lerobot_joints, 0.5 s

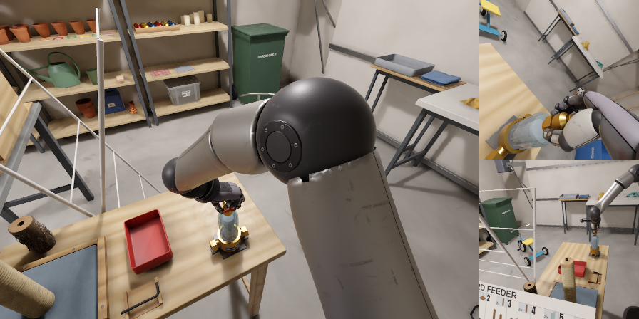R joints 143 -5 26 101 127 66 -44, 477 -88 181, 0 1 -100, 19 -98 -1, 20, tips 12 22 104, 20 54 105, 5 55 105, -8 36 47. Torso joints 732. Base. Camera 133 -22 653, 72 -21 -66, -28 -96 0
{"j1.pos": 142.7, "j2.pos": -5.1, "j3.pos": 25.7, "j4.pos": 101.1, "j5.pos": 126.9, "j6.pos": 66.2, "j7.pos": -43.5, "grip.pos": 25, "thumb_x.pos": 12.3, "thumb_y.pos": 22.3, "thumb_z.pos": 104.2, "index_x.pos": 20.4, "index_y.pos": 54.4, "index_z.pos": 104.7, "middle_x.pos": 4.7, "middle_y.pos": 55.3, "middle_z.pos": 104.6, "ring_x.pos": -8.3, "ring_y.pos": 36.5, "ring_z.pos": 46.5, "t1.pos": 731.6, "forward.pos": 0.0, "left.pos": 0.0, "turn_left.pos": 0.0}

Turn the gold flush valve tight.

{"j1.pos": 124.4, "j2.pos": 0.9, "j3.pos": 27.4, "j4.pos": 70.2, "j5.pos": 154.1, "j6.pos": 97.1, "j7.pos": 0.2, "grip.pos": 6, "thumb_x.pos": 13.7, "thumb_y.pos": 50.1, "thumb_z.pos": 93.3, "index_x.pos": 18.4, "index_y.pos": 44.5, "index_z.pos": 101.7, "middle_x.pos": 4.9, "middle_y.pos": 44.1, "middle_z.pos": 100.5, "ring_x.pos": -8.3, "ring_y.pos": 36.5, "ring_z.pos": 46.5, "t1.pos": 731.4, "forward.pos": 0.0, "left.pos": -0.1, "turn_left.pos": 0.0}
